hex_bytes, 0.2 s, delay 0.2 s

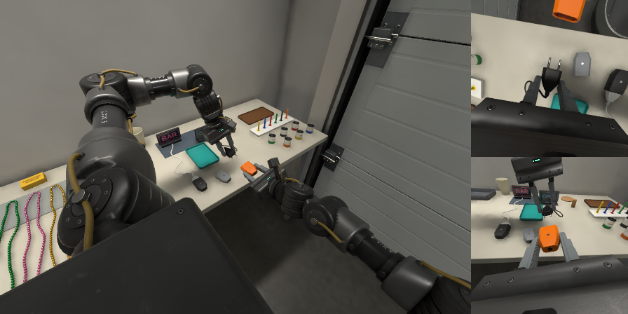R 57 480 472, -49 32 81, 77 -28 58, 39. L -30 484 592, 31 95 -2, -78 24 -58, 34. Camera 1370, 0 66 75, 100 0 0

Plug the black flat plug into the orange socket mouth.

800800800800800800BBF89D7FD81381582C817C8B
